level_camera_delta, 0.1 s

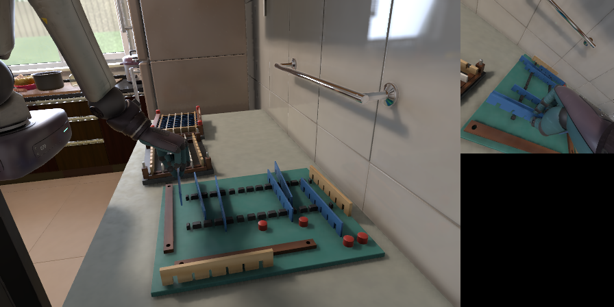R -153 329 655, 8 100 1, 99 -9 6, 0, tips 15 38 124, 17 52 125, 7 44 69, -10 40 62, -20 37 57. Base. Camera 437, -3 40 92, 100 6 0

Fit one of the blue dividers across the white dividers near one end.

R488479550499476501500t501508497i501492497m500500500r500500500l501501501
